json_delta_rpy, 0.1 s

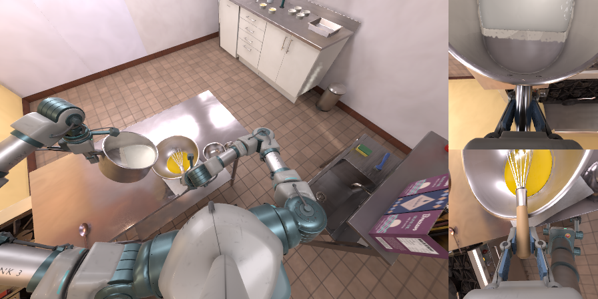R 308 112 1111, 29 39 -87, 3 -92 -40, 21. L 407 396 1309, -8 31 -95, -97 -24 0, 0. Base. Head -15 61. Camera 52 -10 1818, 46 -13 -88, -26 -97 0

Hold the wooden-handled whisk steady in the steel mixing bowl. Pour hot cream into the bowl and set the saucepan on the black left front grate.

{"right": {"grip": 0.00}}
